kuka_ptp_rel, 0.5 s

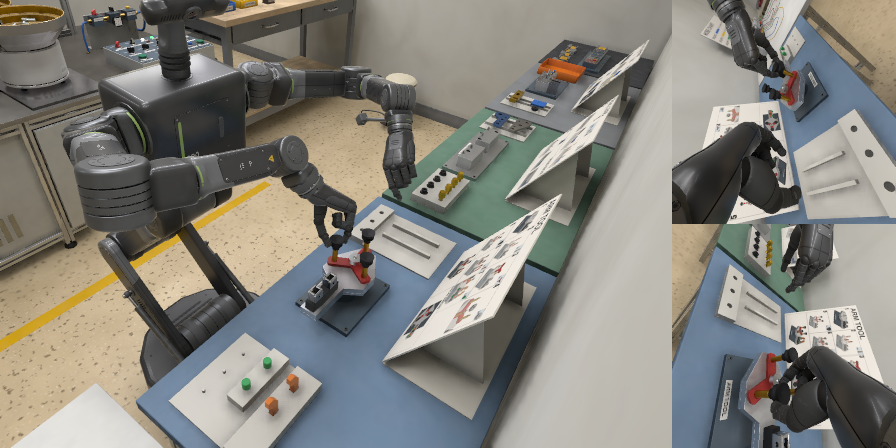R joints 111 25 -103 112 67 -57 33, 471 8 996, 27 -19 -94, 53 85 -2, 13, tips 15 28 124, 16 66 125, 7 45 62, -10 43 55, -22 42 51. L joints 74 68 -59 111 92 -61 -43, 490 263 1004, 41 11 -91, -26 97 0, 29, tips 15 -16 125, 15 -77 125, 7 -43 74, -10 -40 66, -22 -39 59. Torso joints 270. Base. Camera 847 -593 1613, -42 66 -63, 81 58 7

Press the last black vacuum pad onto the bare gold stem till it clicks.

R: PTP_REL {A1 -0.74, A2 -0.05, A3 -0.35, A4 0.07, A5 -1.08, A6 0.24, A7 0.47}
R: GRIP(0.0)
R: SET_thumb({thumb_x 3.2, thumb_y 18.0, thumb_z -8.9})
R: SET_index({index_x 3.6, index_y -18.9, index_z -9.8})
R: SET_middle({middle_x 0.0, middle_y -0.1, middle_z 1.0})
R: SET_ring({ring_x 0.2, ring_y -0.4, ring_z 1.3})
R: SET_little({little_x -0.4, little_y 0.0, little_z 1.0})
L: PTP_REL {A1 0.01, A2 -0.06, A3 -0.01, A4 -0.08, A5 0.00, A6 -0.02, A7 -0.03}
L: GRIP(29.6)
